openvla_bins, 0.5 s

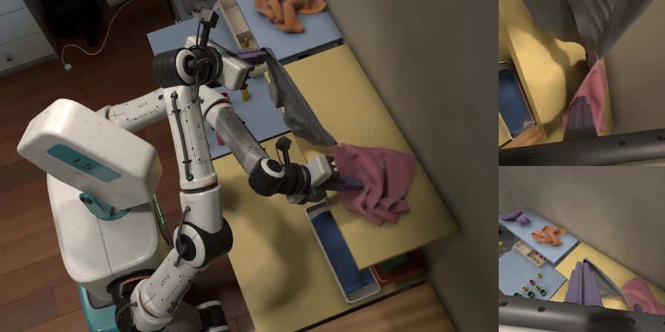R 18 -224 1104, 55 -24 80, 77 53 -36, 2. L 247 42 1246, 82 7 57, 52 -53 -67, 0. Base. Camera 1515, -9 -47 -88

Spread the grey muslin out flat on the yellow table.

126 124 127 127 129 133 1 128 128 128 128 128 128 1 128 128 128
